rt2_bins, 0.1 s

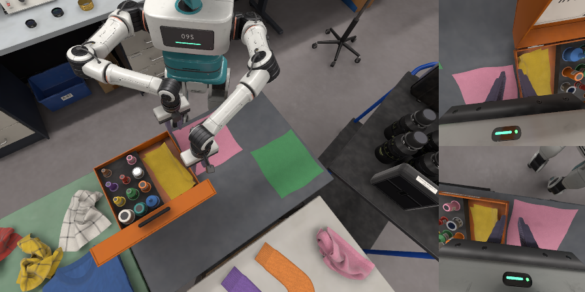R 429 -40 965, 5 -6 -100, -58 81 -8, 35. L 591 82 965, 5 -7 -100, 59 -81 8, 35. Base. Camera 863 147 1849, -39 1 -92, -8 100 5

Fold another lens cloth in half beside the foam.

0 122 135 125 131 130 126 173 122 134 125 129 130 128 173 128 128 128
